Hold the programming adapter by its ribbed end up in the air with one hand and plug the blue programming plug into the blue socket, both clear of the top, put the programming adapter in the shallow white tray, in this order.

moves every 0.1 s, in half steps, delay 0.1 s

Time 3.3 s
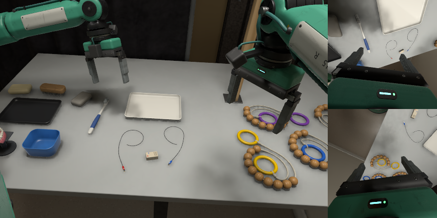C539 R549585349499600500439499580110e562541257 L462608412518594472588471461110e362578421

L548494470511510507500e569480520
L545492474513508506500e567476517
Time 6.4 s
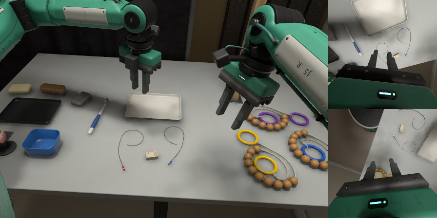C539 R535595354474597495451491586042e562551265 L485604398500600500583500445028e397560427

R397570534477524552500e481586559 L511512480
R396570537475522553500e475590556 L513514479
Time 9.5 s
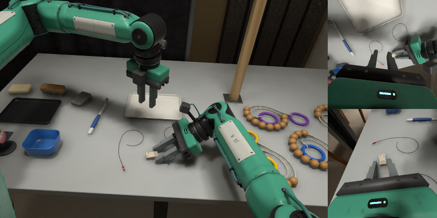C539 R497642367418555483480500598031e549595284 L490611391500600500583500445028e405562426

hold
hold
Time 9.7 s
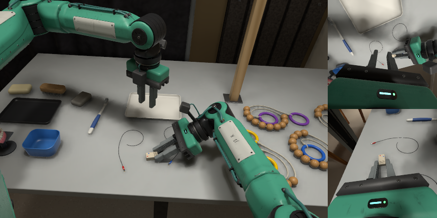C539 R497642367418555483480500598020e549595284 L490611391500600500583500445028e405562426

hold
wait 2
R499484498
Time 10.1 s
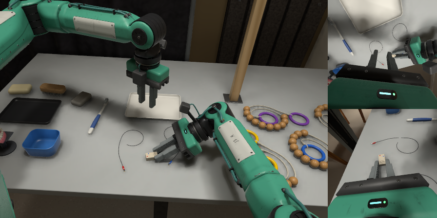C539 R497642367418555483480500598020e549595284 L490611391500600500583500445028e405562426

R502468499 L501498495
R507446500 L506502487
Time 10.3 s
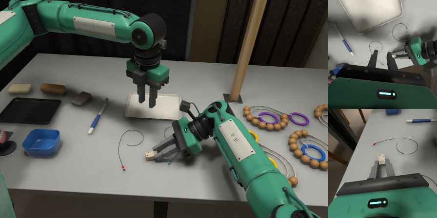C539 R497639367418555483480500598020e549595284 L490611391500600500583500445028e405562426

R518432503500504500500 L512508477
R552440514501512497500 L526516457e541498495
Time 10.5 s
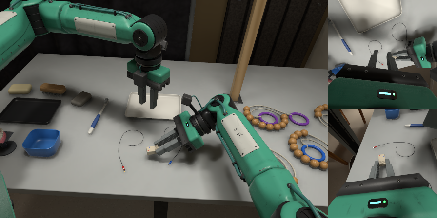C539 R498633367418555484481500598020e550592284 L491612390500600500584500445028e406562426

R583458524501518497500 L538526439
R599468531500520500500 L550532423
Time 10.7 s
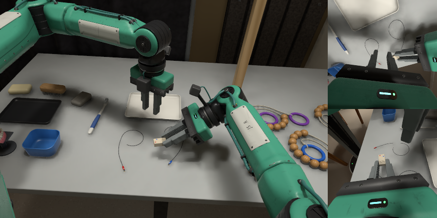C539 R505627370418556488486500599020e552589283 L495614384500600500583500445028e410562426

R600472533500520500500e492476514 L557538414
R600474533501520497500e487472521 L555546415
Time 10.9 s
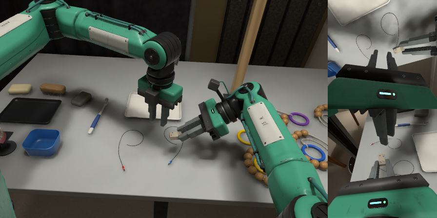C539 R517625373417556495494500600020e552587284 L501618376500600500583500445028e419563424

R597474532501520497500 L547552425
R589476530502520499500 L528560452
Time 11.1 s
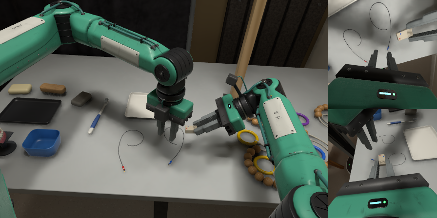C539 R528622377417556501501501600020e551583286 L507624367499600500583501445028e429565421

R575478526502516499500 L510560481
R552486518500512500500 L499548494
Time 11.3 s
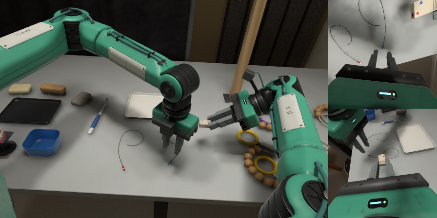C539 R538620380417556507509500600020e549581289 L509630363499600500583501445028e435568419

R528490509500508500500 L498530497
R512494500 L499514498
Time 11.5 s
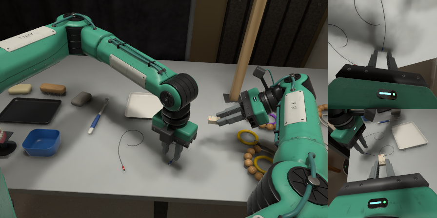C539 R542619382418556510512500599020e546580293 L509635363499600500584500445028e436572418

hold
hold
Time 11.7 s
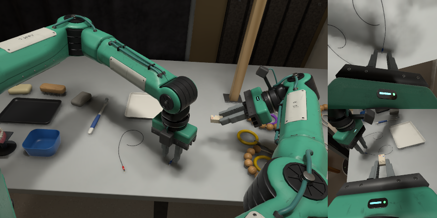C539 R544618383418556511513500599020e545579295 L509637363500600500583500445028e436573418

hold
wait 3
R494498494
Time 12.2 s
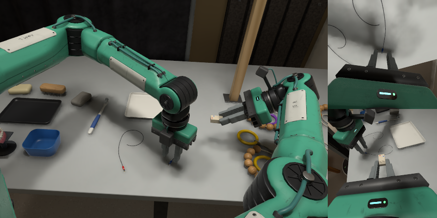C539 R544618383418556511513500599020e545579295 L509637363500600500583500445028e436573418

hold
hold
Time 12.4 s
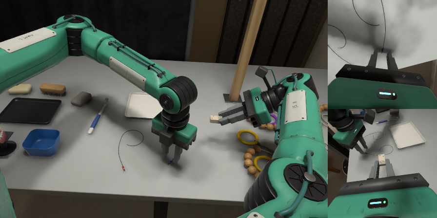C539 R543618383418556511513500599020e545579294 L509637363500600500583500445028e436573418

hold
L504510502500498500485
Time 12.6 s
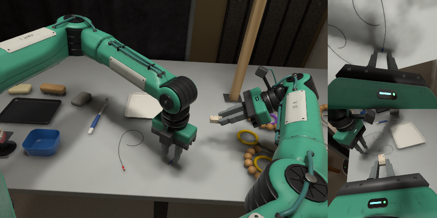C539 R544618383418556511513500599020e545579294 L509637363500600500583500445028e436573418

L507520508
L503526505
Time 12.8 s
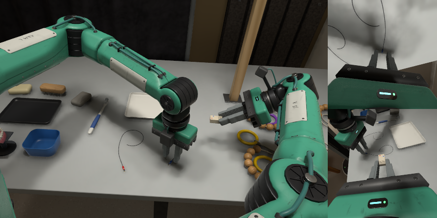C539 R543618383418556511513500599020e545579294 L510638363500600500584500446014e436573418

L500526500
L499516498
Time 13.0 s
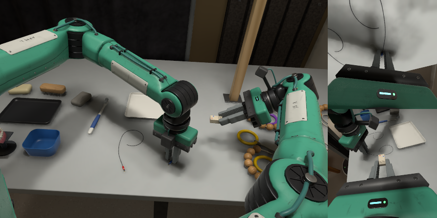C539 R544618383418556511513500599020e545579294 L510641364500600500584500446013e436575418

hold
hold
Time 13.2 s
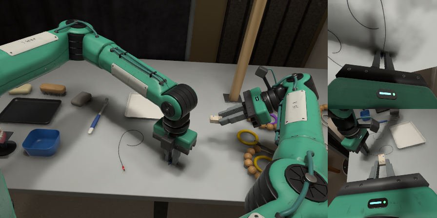C539 R544618383418556511513500599020e545579294 L510643364500600500584500446013e436576418

L499498498502500499487
hold
hold
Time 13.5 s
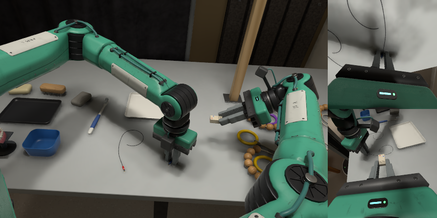C539 R544618383418556511513500599020e545579294 L510643364500600500584500446008e436576418

R495498496
hold
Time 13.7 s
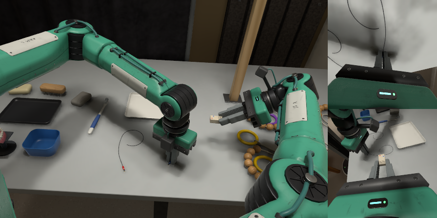C539 R544618383418556511513500599020e545579294 L510643364500600500584500446004e436576418

hold
hold
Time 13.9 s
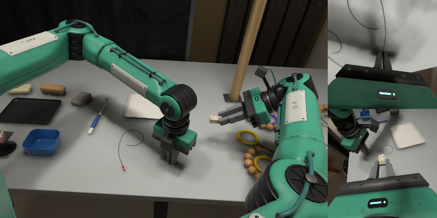C539 R543618383418556511513500599020e545579294 L510643364500600500584500446004e436576418

R489498493 L501484497
R478498490 L500466500500498500500e499478503
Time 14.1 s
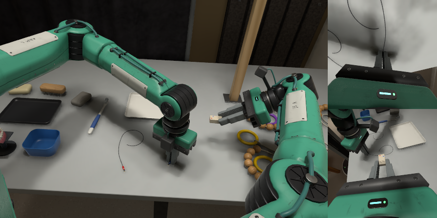C539 R543618383418556511513500599020e545579294 L510643364500600500584500446004e436576418

R459498485e527508463 L498442508500496500500
R441498481 L495426524500490500500
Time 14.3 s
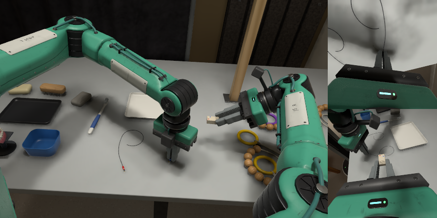C539 R540619382418556511513500599020e548581291 L510638365500600500584500446004e436574418

R424496477 L492432558500476500500
R414502476 L485454590500466500500
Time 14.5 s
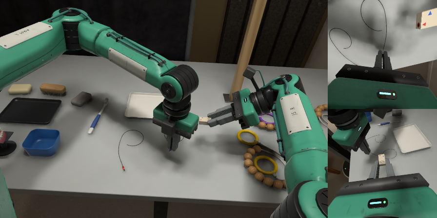C539 R533618380418556511513500599020e552580286 L510630368501600500587500451004e433568419

R421500479 L485462606500460500500
R433498481 L486466603501460502500
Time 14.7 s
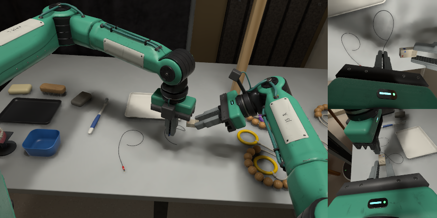C539 R524618377418556511513500599020e555582280 L508625380501600500593499464004e427567422

R452496484 L485470573501466502500
R472498488 L488476535500476500500
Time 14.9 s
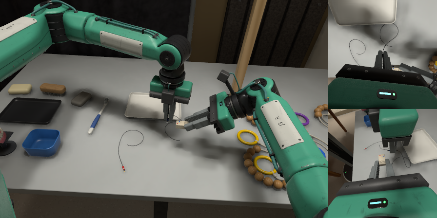C539 R517618376418556511513500599020e557583277 L506622391500600500598500478004e421565424

R487498494 L491486501502486499500
L494494478
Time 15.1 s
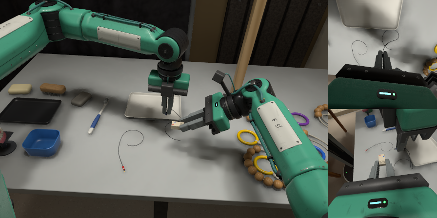C539 R515618375418556511513500599020e557584276 L505620393500600499599500486004e418565424

L497498479
hold
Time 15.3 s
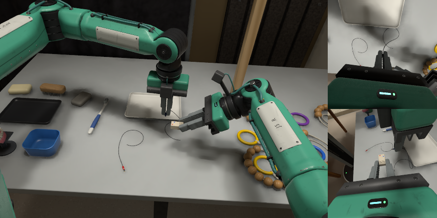C539 R514618375418556511513500599020e557584276 L505619391500600500599500487004e418564424

R498498497
hold
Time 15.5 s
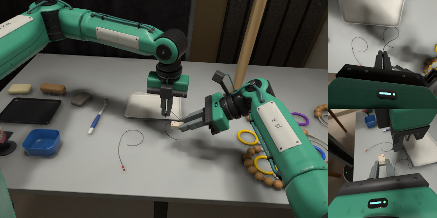C539 R514618375418556511513500599020e557584276 L505619390500600500599500487004e418564424

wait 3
R501498497
R503498498
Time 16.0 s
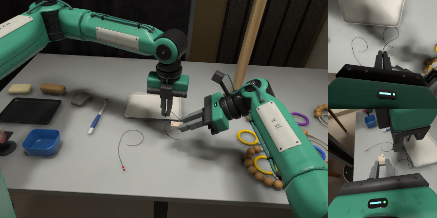C539 R514618375418556511513500599020e557584276 L505619390500600500599500487004e418564424

hold
hold
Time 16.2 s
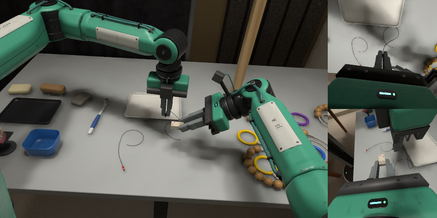C539 R515618375418556511513500599020e557584276 L505619390500600500599500487004e418564424

R499498498
hold
L501498497
L509496492498500501500
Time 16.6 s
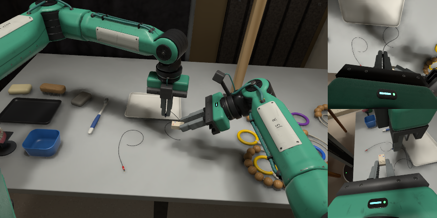C539 R515618375418556511513500599020e557584276 L505619390500600500599500487004e418564424

L518496487497498499500
L527494482497498499500
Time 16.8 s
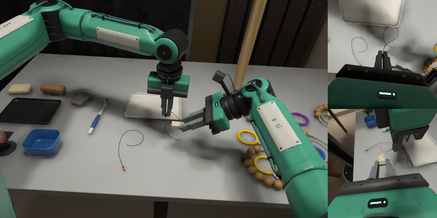C539 R515618375418556511513500599020e557584276 L506619390500600499599500487004e419564424

L530494480496498500500
L522494478
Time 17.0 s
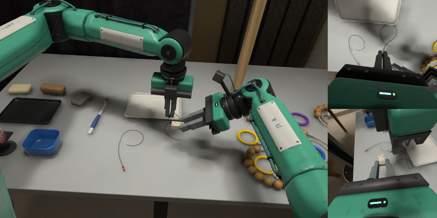C539 R515618375418556511513500599020e557584276 L508619388500600498599499488004e422565423

L511494480499498498500
L503496485
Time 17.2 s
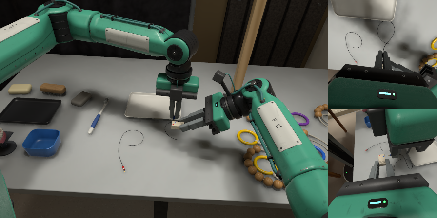C539 R515618375418556511513500599020e557584276 L511619386500600497599500488004e425565422

L500496493
hold
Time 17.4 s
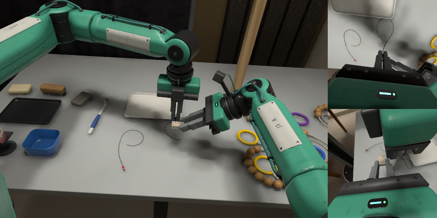C539 R515618375418556511513500599020e557584276 L512618385501600497599499489004e425565422

hold
hold
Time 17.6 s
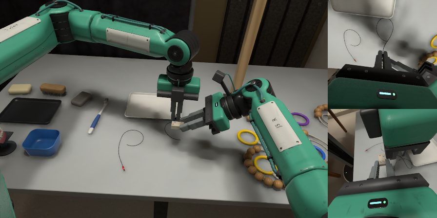C539 R515618375418556511513500599020e557584276 L512618385501600496599499489004e426565422

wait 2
L498500497
L500500496499500498500
L499498494
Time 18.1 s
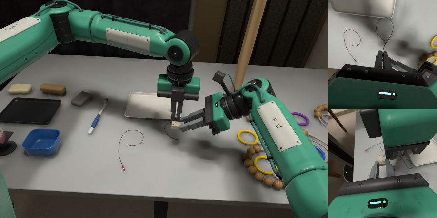C539 R515618375418556511513500599020e557584276 L512618384501600496599499489004e426565422

L499496494
L498498492
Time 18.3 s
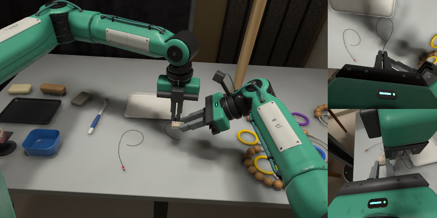C539 R515618375418556511513500599020e557584276 L512618384501600496599498489004e425565422

L499498491
L498498489
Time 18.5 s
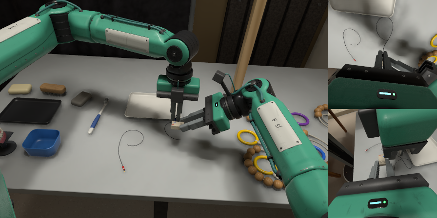C539 R515618375418556511513500599020e557584276 L512618384502600496599498489004e425565422

L497498488
L496498486e503494498
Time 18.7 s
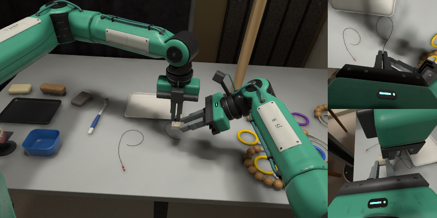C539 R515618375418556510513500599020e557584276 L512618383501600496599498489004e426565422

Re499494505 L498498485
L498498485
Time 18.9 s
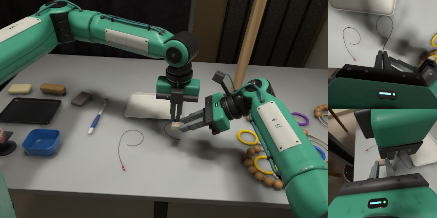C539 R515618375418556510512501599020e557584276 L511618382502600497599498489004e426564422

L499496487
hold
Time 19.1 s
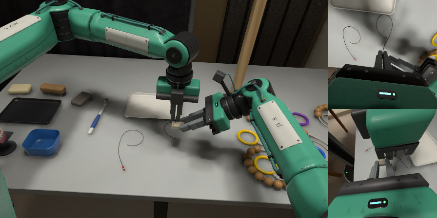C539 R515618375418556510512501599020e557582276 L512618382502600497599498489004e426563422

hold
hold
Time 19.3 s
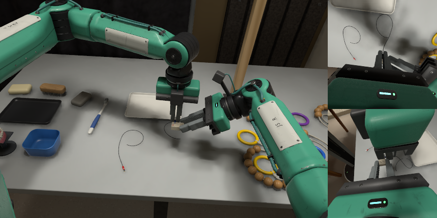C539 R515618374418556509512501599020e557583276 L511618381501600497599498489004e426563422

L499498494
L499498498
L499498503
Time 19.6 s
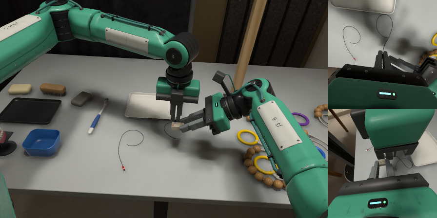C539 R515618375418556509512501599020e557583276 L511618381501600497599498489004e426563422

L500500504
hold
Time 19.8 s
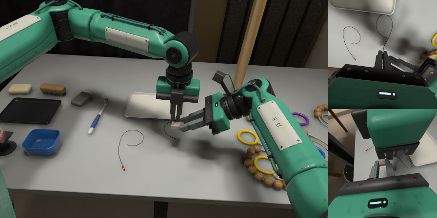C539 R515618375418556510513500599020e557583276 L511618382501600496599498489004e426563422

hold
hold
